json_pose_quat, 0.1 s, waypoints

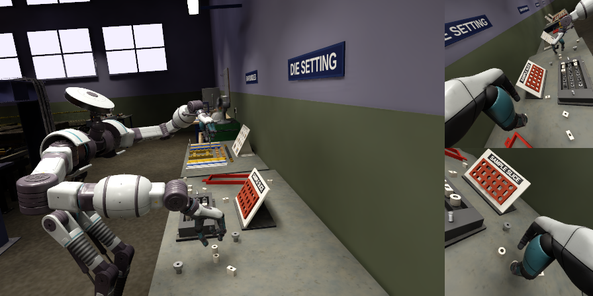R 830 -444 934, 3 3 -100, 83 55 4, 22, tips 21 29 153, 22 88 155, 9 54 93. L 686 296 1186, 15 -13 -98, -74 64 -20, 22, tips 22 -28 154, 22 -88 155, 9 -55 93. Base. Camera 1060 -1370 1497, -17 96 -22, 98 16 -8
{"right": {"position": [0.830, -0.444, 0.934], "rotation": [0.006, 0.474, 0.880, 0.022], "gripper": 0.022, "thumb": [0.021, 0.029, 0.153], "index": [0.022, 0.088, 0.155], "middle": [0.009, 0.054, 0.093]}, "left": {"position": [0.686, 0.296, 1.186], "rotation": [0.041, -0.413, 0.905, -0.092], "gripper": 0.022, "thumb": [0.022, -0.028, 0.154], "index": [0.022, -0.088, 0.155], "middle": [0.009, -0.055, 0.093]}, "base": [0.000, 0.000, 0.000]}

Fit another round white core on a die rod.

{"right": {"position": [0.842, -0.460, 0.908], "rotation": [0.010, 0.486, 0.874, 0.021], "thumb": [0.021, 0.028, 0.153], "middle": [0.009, 0.054, 0.092]}, "left": {"position": [0.686, 0.295, 1.186], "gripper": 0.023}}
